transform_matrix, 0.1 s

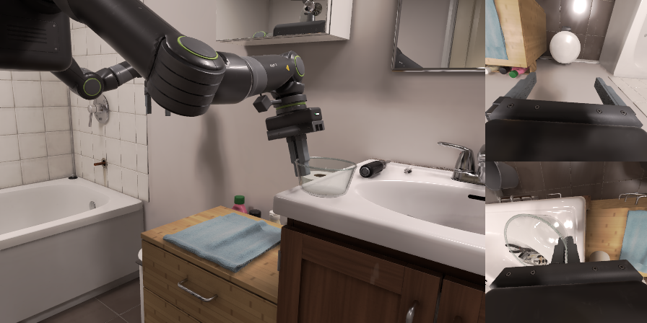R 398 -564 308, 0 -27 -96, 0 96 -27, 4. L 641 234 363, 0 0 -100, 0 100 0, 110. Camera -243 -932 479, 75 62 -21, 64 -77 3
right matrix: -1.000 -0.003 -0.001 0.398 -0.003 0.961 -0.275 -0.564 0.002 -0.275 -0.961 0.308; gripper: 0.004
left matrix: -1.000 0.000 -0.002 0.641 0.000 1.000 0.002 0.234 0.002 0.002 -1.000 0.363; gripper: 0.110

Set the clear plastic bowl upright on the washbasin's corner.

right matrix: -1.000 -0.003 0.000 0.399 -0.003 0.960 -0.279 -0.563 0.001 -0.279 -0.960 0.300; gripper: 0.006
left matrix: -1.000 0.000 -0.001 0.641 0.000 1.000 0.001 0.234 0.001 0.001 -1.000 0.363
